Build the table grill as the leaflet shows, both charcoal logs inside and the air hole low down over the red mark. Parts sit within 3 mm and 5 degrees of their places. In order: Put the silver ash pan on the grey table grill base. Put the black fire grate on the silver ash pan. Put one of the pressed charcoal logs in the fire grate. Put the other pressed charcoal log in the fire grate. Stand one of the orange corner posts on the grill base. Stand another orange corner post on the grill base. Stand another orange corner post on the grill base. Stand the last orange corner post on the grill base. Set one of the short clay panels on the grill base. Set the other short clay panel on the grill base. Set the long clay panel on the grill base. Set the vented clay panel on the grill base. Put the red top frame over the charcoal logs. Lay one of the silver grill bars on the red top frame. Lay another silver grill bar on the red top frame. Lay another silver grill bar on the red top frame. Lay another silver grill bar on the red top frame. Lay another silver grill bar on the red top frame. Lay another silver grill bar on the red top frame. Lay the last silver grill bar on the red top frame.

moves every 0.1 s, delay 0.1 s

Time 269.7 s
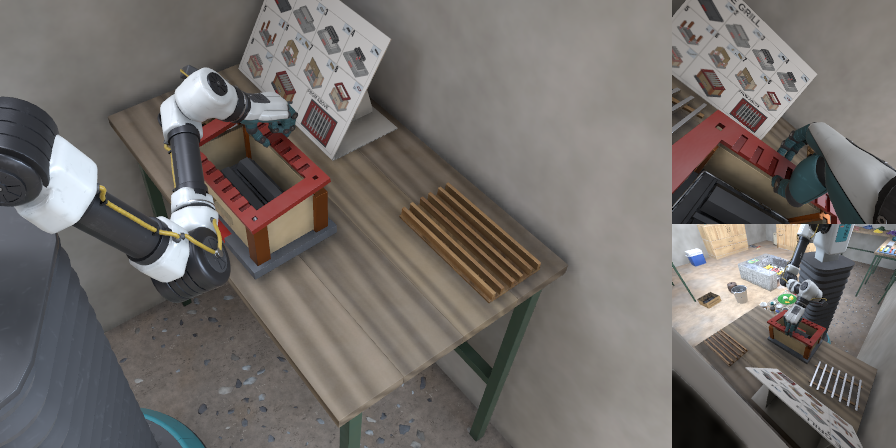C549 R469724504514599507577485561027t514528623i523570625m506570624r490543556l478542551e444702406

R501504501497500504500
R501504501497500504500
R500503501497500504500t503528489i500486496m499489497
R500502501497500504500
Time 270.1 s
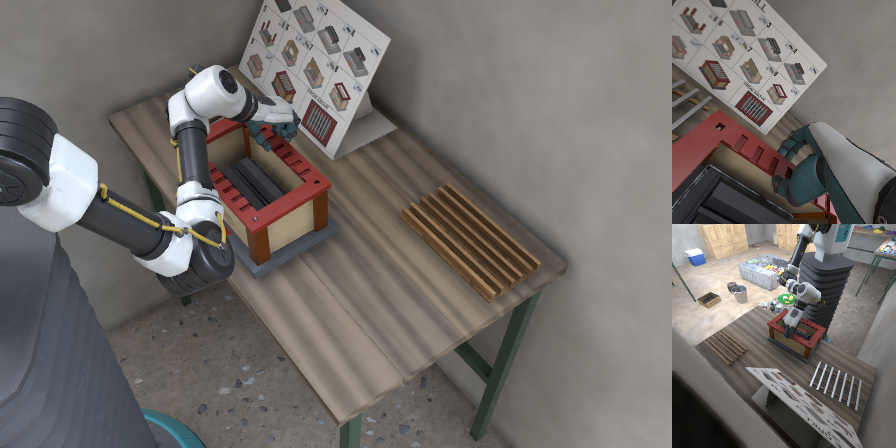C549 R470728504507600502578493562027t514528623i523570625m506570624r490543556l478542551e446701409

R500502500498500503500
R500502500498499503500
R500502500498499503500
hold
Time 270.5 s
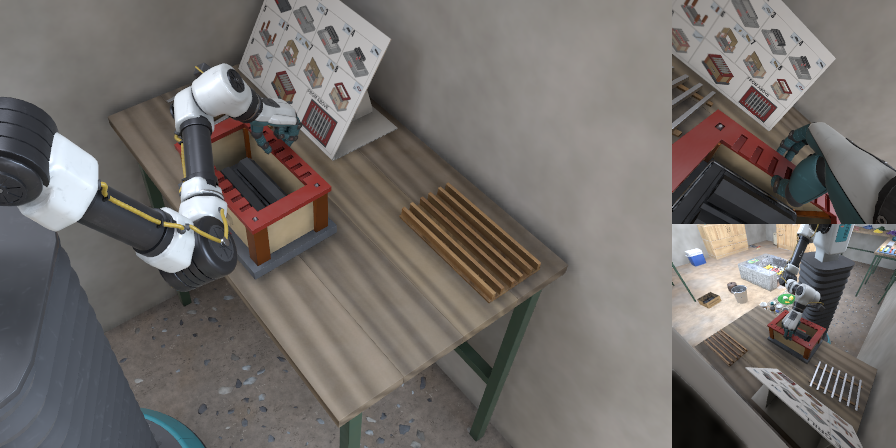C549 R470730504502600498578500562027t515528623i524570625m506570625r490543556l478542551e447700410

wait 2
R499499500t501515496i499493499m500495499
Rt499500500i500499500m500499500
Rt500498500i500502500m500502500
Rt500496500i500504500m500504500
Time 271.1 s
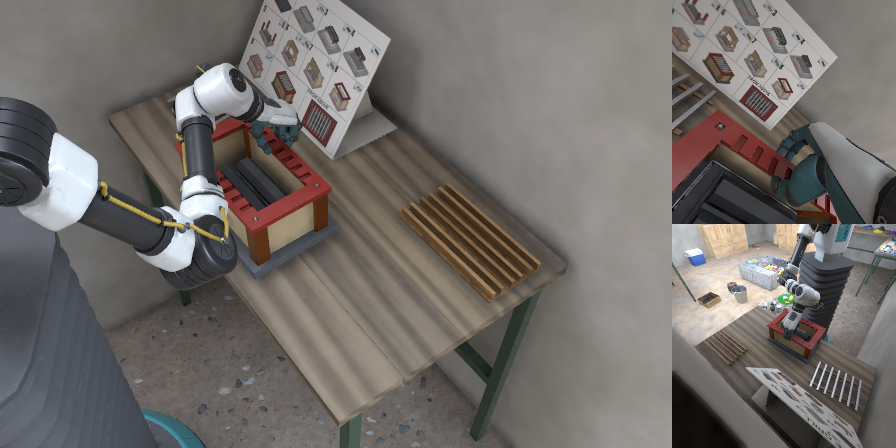C549 R470730504502600498578500562030t515526624i524571626m506570625r490543556l478542551e447700411

R499499499t500492500i500507500m500507500r500499502l500499501
Rt500492500r500500504l501498505
Rt500495500i500501500m500501500r500499504l501499504
Rr500498506l501498504
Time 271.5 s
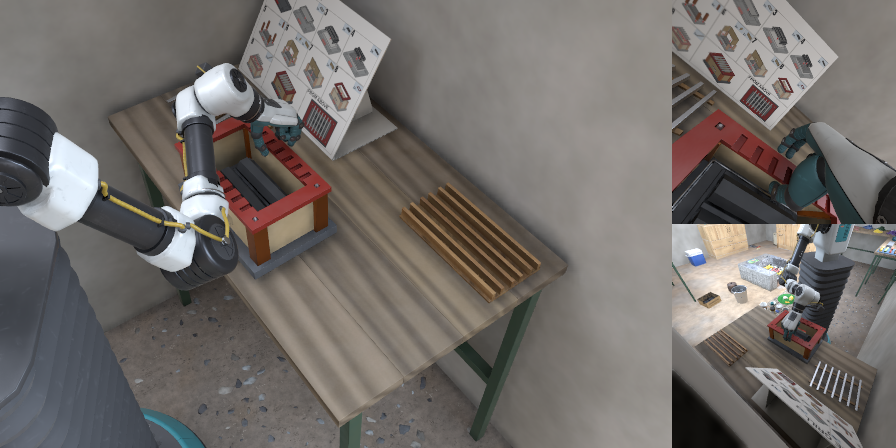C549 R470730504502600498578500563044t515518624i524577626m506577625r490542559l478540553e447700410

R499497500r500498505l501499504
R499495500t500501501r500499504l501499504
R499493500l500501503
R499492499r500500502l500500502
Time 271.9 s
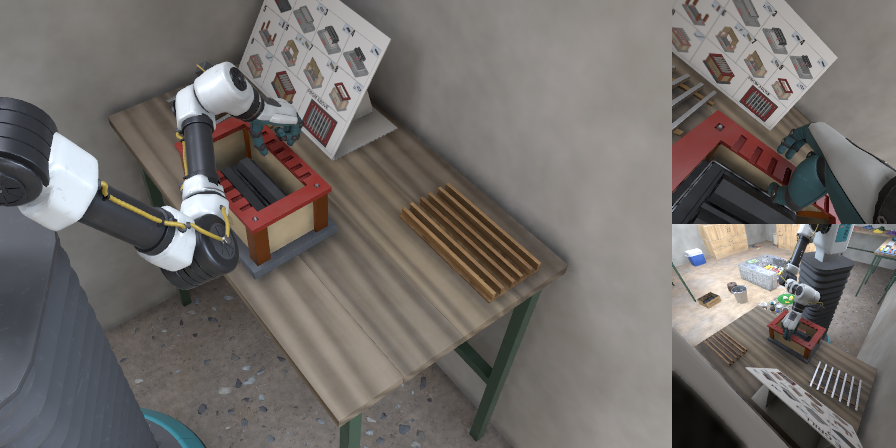C549 R470729504502600498578500563042t515518624i524575626m506575625r490541564l479539558e448699411

R499491499l500500501
R498492500
R498494500
hold
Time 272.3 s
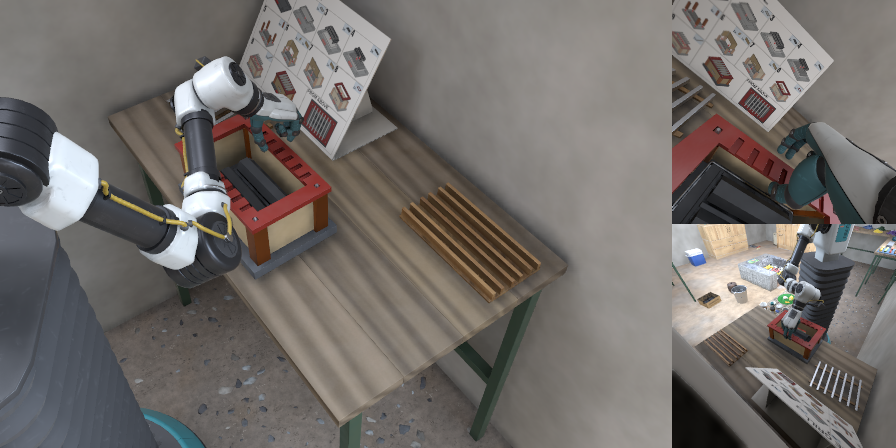C549 R470726504502600498578500563042t515519625i524575626m506575625r490540566l478539560e449699411

hold
hold
R495489502501493500500t500511500i499488500m500489500
R490481505501486500500t501509498i499496499m500497499r500500499
R485480509501482500500t500505500i500496500m500497500r500499500
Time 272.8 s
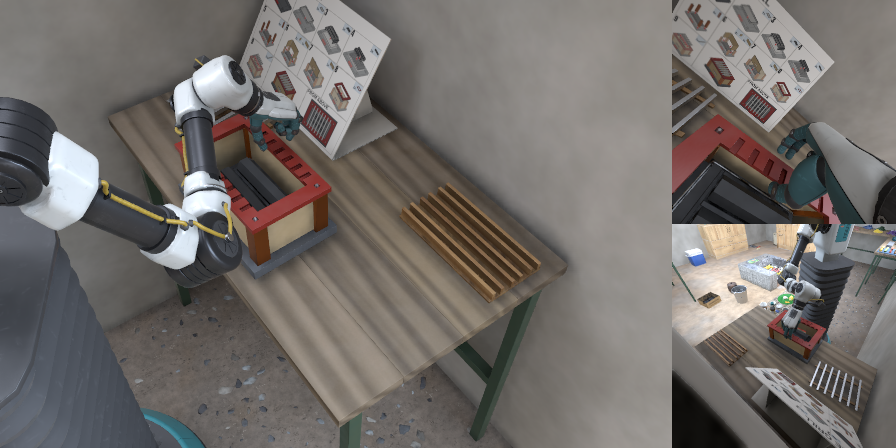C549 R470725504501600499576500565038t515520625i524573626m506573625r490540566l478539560e450698411

R480484511501481501500t500504500i500496500m500496500
R478488513501481501500t500501501i500496501m500496501r500500501
R477490514501481501500t500503500i500495500m500496500
R476493514501481501500t500507498i500496499m500497499r500501500
